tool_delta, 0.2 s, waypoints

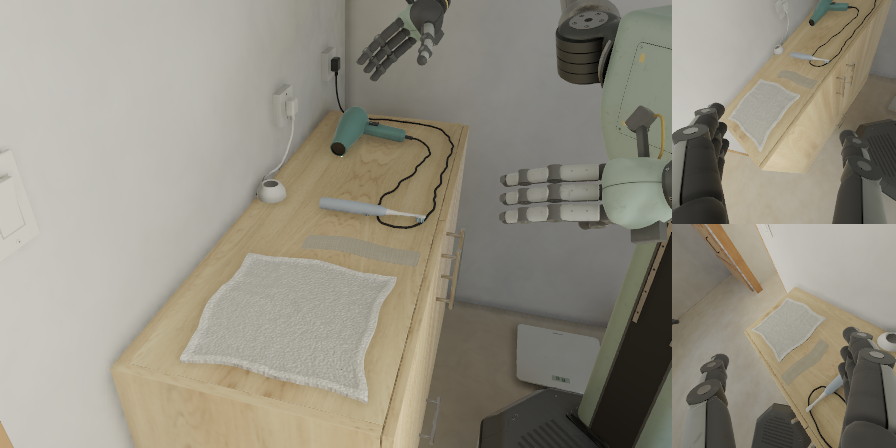R 112 293 1044, -51 55 -66, -60 32 74, 126, tips 0 -75 145, 23 74 147, 0 74 147, -23 74 147. L 271 350 586, -53 56 63, 84 43 32, 126, tips 0 76 145, 23 -74 147, 0 -74 147, -23 -74 147. Camera 655, 0 53 85, 100 0 0

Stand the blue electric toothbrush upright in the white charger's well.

R500500500t500500499i500507496m500498500r500498500 L500499500
